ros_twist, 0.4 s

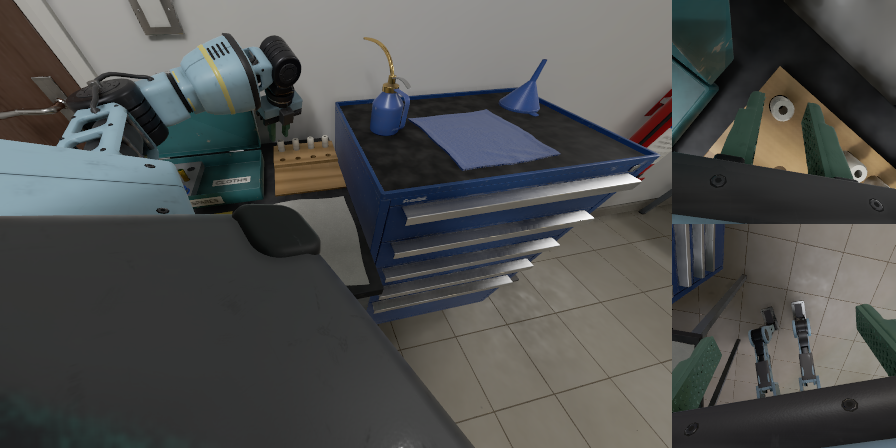R 499 -118 346, 1 0 -100, 0 -100 0, 110. L 410 682 70, -2 39 -92, 100 7 1, 32. Base. Head 54 49. Camera 177 63 395, 38 54 -75, 81 -58 0

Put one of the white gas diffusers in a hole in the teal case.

right_twist: {linear: {x: 0.000, y: 0.000, z: 0.000}, angular: {x: 0.00, y: 0.00, z: 0.00}}
right_gripper: {position: 0.110}
left_twist: {linear: {x: -0.002, y: 0.002, z: -0.052}, angular: {x: 0.00, y: 0.00, z: 0.00}}
left_gripper: {position: 0.032}
cmd_vel: {linear: {x: 0.000, y: 0.000}, angular: {z: 0.000}}
head: {pan: 0.00, tilt: 0.00}
